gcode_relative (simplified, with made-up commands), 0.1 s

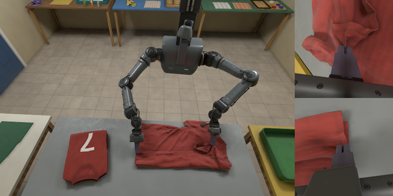R 767 -261 810, 71 10 -70, 14 -99 0, 2. L 648 273 827, 72 5 -69, -69 -5 -72, 3. Base. Camera 1213 -123 1937, -64 -9 -76, -13 99 0

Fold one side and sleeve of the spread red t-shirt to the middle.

T1 G91 G1 X0.0 Y0.0 Z0.0 A0.0 B0.0 C0.0 S1.7
T2 G91 G1 X0.0 Y0.3 Z-0.3 A0.0 B0.0 C0.0 S1.3
